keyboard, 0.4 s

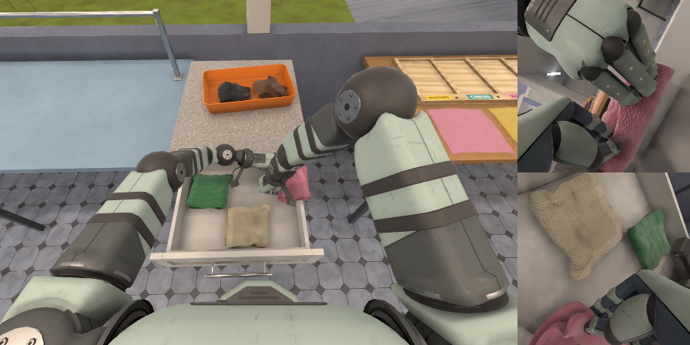R 60 654 340, 47 86 19, -88 46 10, 3, tips 11 25 105, 18 39 105, 3 41 106, -11 40 103. L 63 652 426, 48 85 20, -88 47 10, 2, tips 12 -30 104, 18 -45 106, 3 -45 107, -11 -39 102. Base. Head 0 57. Camera 1474, 0 84 54, 100 0 0

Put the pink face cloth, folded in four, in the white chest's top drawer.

R> a24 f21 i1 x3 L> a25 f22 w1 i1 x2
